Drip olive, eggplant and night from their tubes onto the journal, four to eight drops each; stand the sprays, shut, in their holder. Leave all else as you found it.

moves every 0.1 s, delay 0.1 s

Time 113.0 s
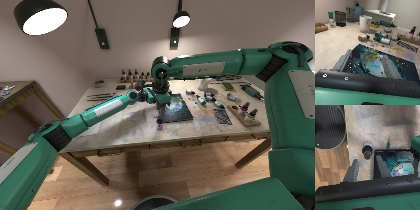C541 R503595342500600500468500595043e595531334 L510602396587518545546502411072e397594305

hold
hold
hold
hold
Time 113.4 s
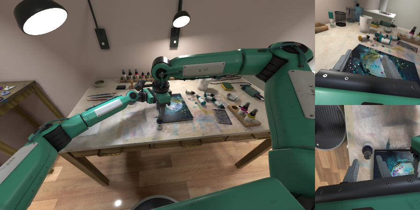C541 R503595342500600500468500595043e596531334 L510602396587518545546502411072e397594305

hold
hold
hold
hold
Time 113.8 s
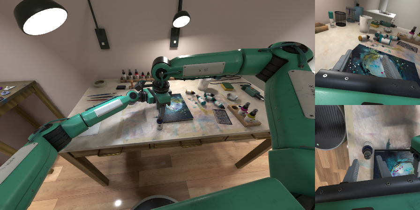C541 R503595342500600500468500595043e596531333 L510602396587518545546502411072e397594305

R500508499501499499500
R499517499
R499523499500499500500
R499524500
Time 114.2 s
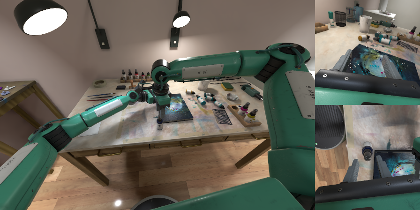C541 R503599342501600501467500595043e595532334 L510602396587518545546502411072e397594305

R500522500500499500500
R499517499
R499509499
hold
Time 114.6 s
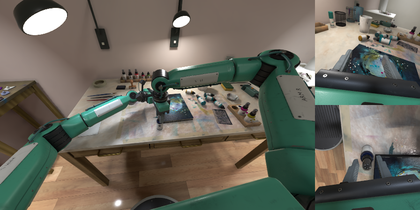C541 R502608342500600500466500594043e594537336 L510602396587518545546502411072e397594305

hold
hold
hold
hold
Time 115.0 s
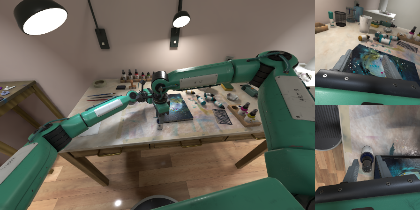C541 R502609342500600500466500594043e594537336 L510602396587518545546502411072e397594305

hold
hold
hold
hold
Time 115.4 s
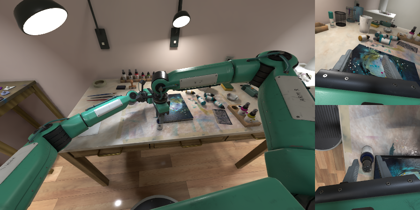C541 R502609342500600500466500594043e594537336 L510602396587518545546502411072e397594305

hold
hold
hold
R500499499500500500460
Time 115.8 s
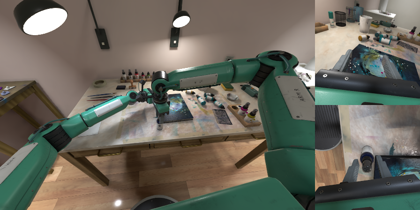C541 R502609342500600500466500594043e594537336 L510602396587518545546502411072e397594305

R500499499500500500460
R500499499500500500473
hold
hold
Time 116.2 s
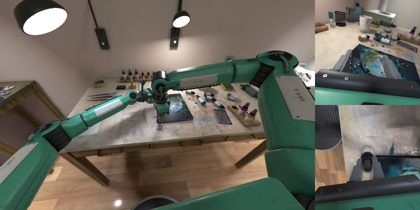C541 R502609342500600500466500594023e594537336 L510602396587518545546502411072e397594305

hold
hold
hold
hold
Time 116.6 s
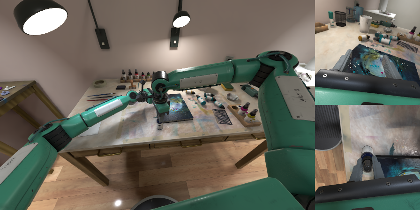C541 R502609342500600500466500594023e594537336 L510602396587518545546502411072e397594305

hold
hold
R499487499500502500500
R500475499500504500500
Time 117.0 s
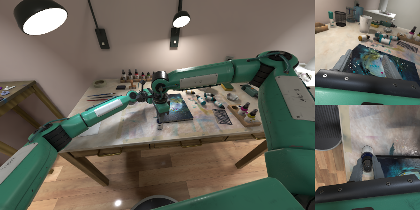C541 R502609342500600500466500594023e594537336 L510602396587518545546502411072e397594305

R501471500500506500500
R504476502500506500500e503488495
R507482508500506500500
R511488513500507500500
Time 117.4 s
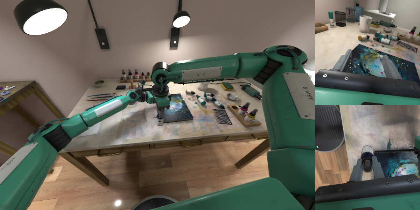C541 R503599343500600500473500596023e596532334 L510602396587518545546502411072e397594305

R518494521500508500500
R525498529500509500500
R531499537500509500500
R533499542501508500500
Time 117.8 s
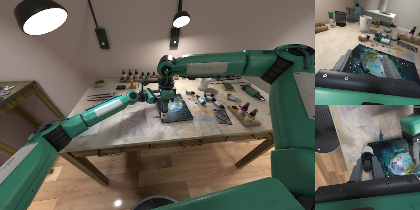C541 R510596352500600500484500599023e601532332 L510602396587518545546502411072e397594305

R531498546501507500500
R527498549501507500500
R521499550500508500500e496503503
R514499550500508499500
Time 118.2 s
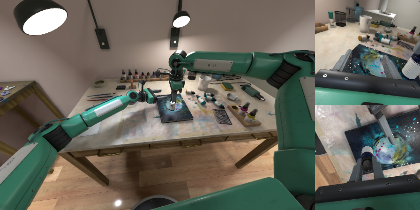C541 R523596371500600500495500600023e607536330 L510602396587518545546502411072e396594305

R504498546501508499500
R496498540501508500500
R488498531501507500500
R483498524501507500500
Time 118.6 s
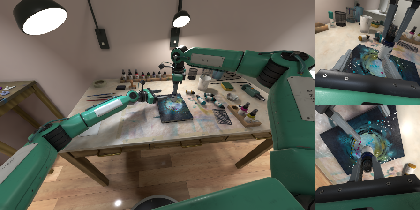C541 R526596390500600499507501600023e601537333 L510602396587518545546502411072e397594305

R478499515501508500500
R476498507501508500500
R473498497501507500500
R470498490500507500500
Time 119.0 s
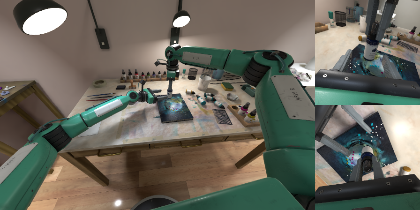C541 R518596398500600500518500598023e590537337 L510602396587518545546502411072e397594304

R471499487500505500500
R476499487500503500500
R486499491
hold
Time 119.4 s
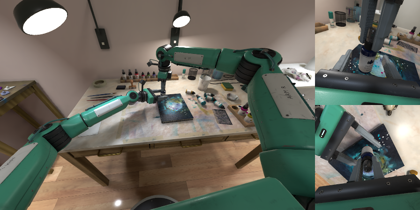C541 R507596394500600500525500597023e584536339 L510602396587518545546502411072e397594305

hold
R500499499
hold
hold
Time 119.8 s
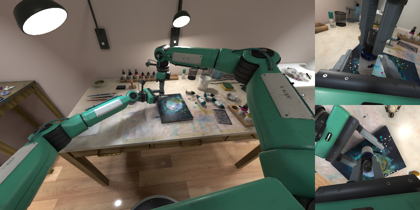C541 R506596393500600500525500597023e583536339 L510602396587518545546502411072e397594305

hold
hold
hold
hold
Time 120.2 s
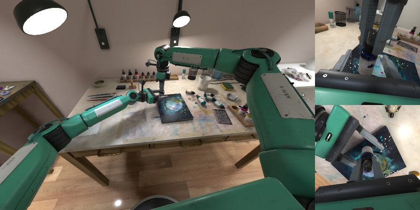C541 R506596393500600500525500597023e583536339 L510602396587518545546502411072e397594305

hold
hold
hold
hold
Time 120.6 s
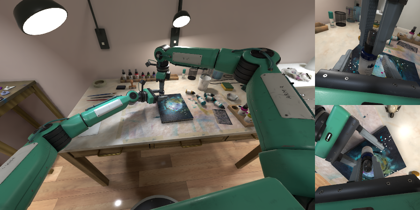C541 R506596393500600500525500597023e583536339 L510602396587518545546502411072e397594305

hold
hold
L500498499500500500460
L500498499500500500460
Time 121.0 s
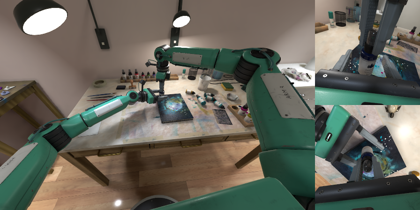C541 R506596393500600500525500597023e583536339 L510602396587518545546502411072e397594305

L500499499500500500460
L500499499500500500462
hold
hold
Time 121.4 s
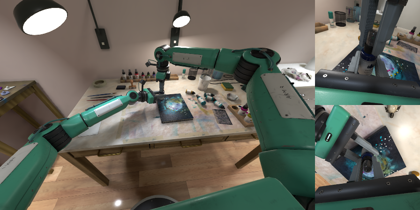C541 R506596393500600500525500597023e583536339 L510602396587518545546501411032e397594305

hold
hold
hold
hold
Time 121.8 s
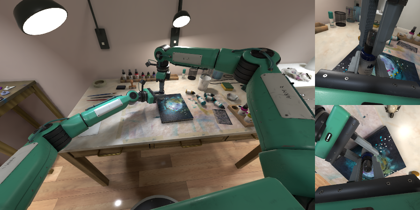C541 R506596393500600500525500597023e583536339 L510602396587518545546501411032e397594305

hold
R500498499500478500500
R500498499500455500500
R500498498500443500500
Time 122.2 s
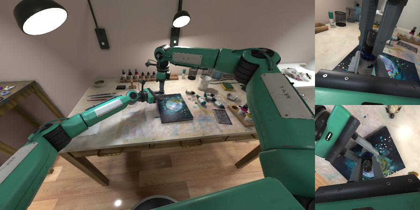C541 R506596393500600500516500599023e583536339 L510602396587518546546501411032e397593305

R500499498500441499500e497505502
R500499498500442499500
R500498499500443499500
R500498499500443499500
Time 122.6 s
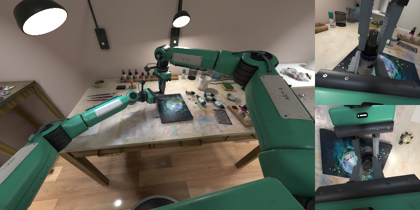C541 R506596393500600500439500579023e584539339 L510602396588518545546501411032e397594304

R500499499501443499500
R500499499501443499500
R500498499501443499500
R500498499501443498500
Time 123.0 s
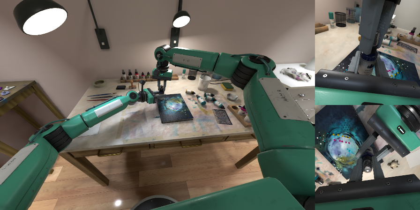C541 R506596393499600500400499510023e584542340 L510602396588517545546501411032e397595304

R500499499501443498500e498503500
R500499499501443498500
R500498499501443499500
R500498499501443499500
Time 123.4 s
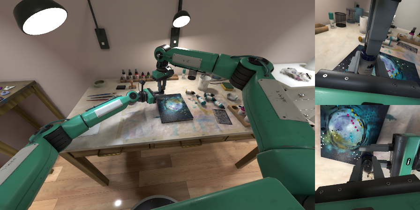C541 R506596393500600500425500434023e584543340 L510602396588517545546502411032e397595304

R500498499501443499500
R500499499501442499500
R500499499501442499500e497501501
R500498500502443500500
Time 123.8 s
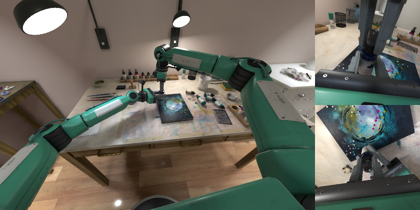C541 R506596393500600500497500400023e584545341 L510602396587517545546502411032e397594304

R500498499502443500500
R500498499501443500500
R500498499501443500500
R499498500502443500500 L499499499
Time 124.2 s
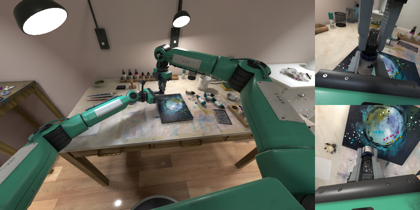C541 R506596393501600500578499437023e584546341 L510602396587518545546503411032e397594305

R499498499501443500500
R500498499501443500500
R500498499501442500500
R500498499501443500500e498501501
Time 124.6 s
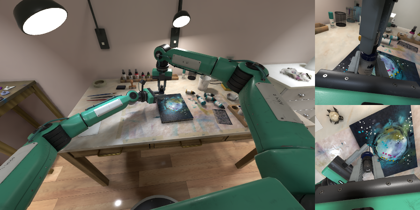C541 R506595393501600500600499503023e584548341 L510602396587518545546502411032e397593305

R500498499501447500500
R500498499501466500500
R500498499501486500500
hold
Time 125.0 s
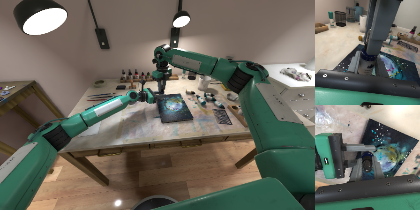C541 R506595393500600501575499567022e584548341 L510602396587518545546502411032e397593305

hold
hold
hold
hold
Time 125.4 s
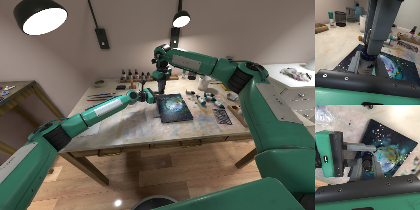C541 R506595393501600501573499568022e584548341 L510602396587518545546502411032e397593305

hold
hold
R500498499499500501512
hold
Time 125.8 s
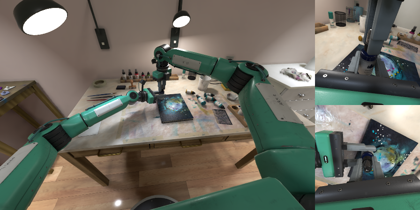C541 R506595393501600501573499568022e584548341 L510602396587518545546502411032e397593305

hold
hold
R500499499501507500500
R500500499500527500500
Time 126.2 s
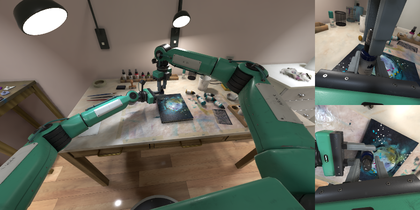C541 R506595393500600500573500568034e584548341 L510603396587518545546501411032e397594304

R500500499500545500500
R499499498500552500500
R499498498500553500500
R500499499500553500500e497496500
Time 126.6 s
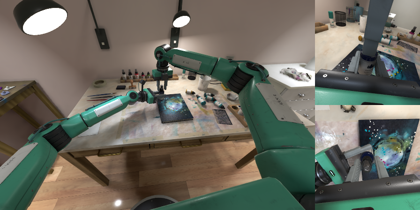C541 R506595393500600500599500513034e584548341 L510602396587518545546501411032e397594305

R500499499500553500500
R500499499500554500500
R500499499500554501500
R500499499500553501500
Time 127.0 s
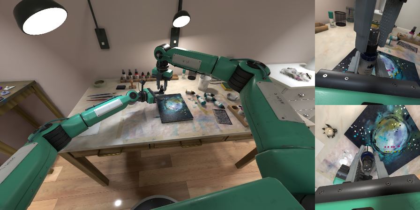C541 R506595393500600500586500448034e584546341 L510602396587518545546501411032e397594305

R500499499500553500500
R499499498500553500500
R499499499500553500500e496494500
R500499499500553500500
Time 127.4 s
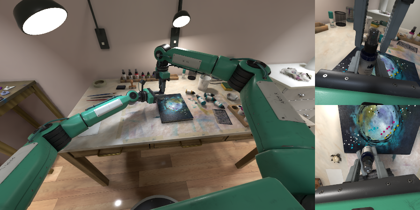C541 R506595393500600500526500403034e584545341 L510602396587518545546501411032e397594305

R500498499500554500500
R500499498500554500500
R500499499500553500500
R500499499500553500500
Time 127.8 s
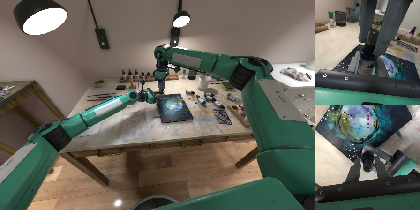C541 R506595393500600500452500412034e584543340 L510602396587518545546501411032e397594305

R499499499500553500500
R499499498500553500500
R500499498501553500500
R500499499501553500500
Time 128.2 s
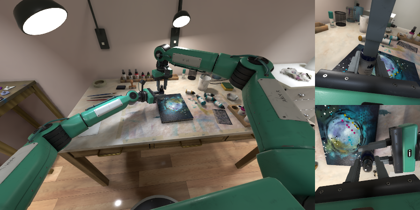C541 R506595393500600500405500470034e583542340 L510602396587518545546501411032e397594305

R500499499500546500500e496495500
R500499499500526500500
hold
R500499499500501500500
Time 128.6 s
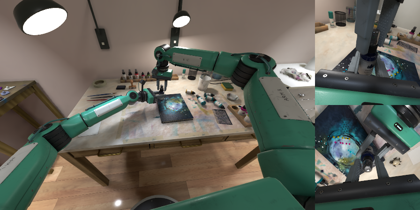C541 R506595393500600500405500530034e584540340 L510602396587518545546501411032e397594305

hold
hold
hold
hold
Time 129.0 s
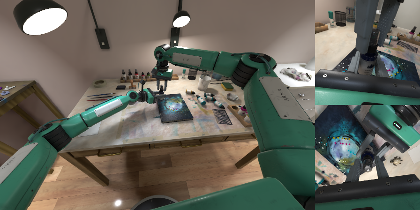C541 R506595393500600500405500530034e583540340 L510602396587518545546501411032e397594305

R500499498500500500466
hold
hold
hold
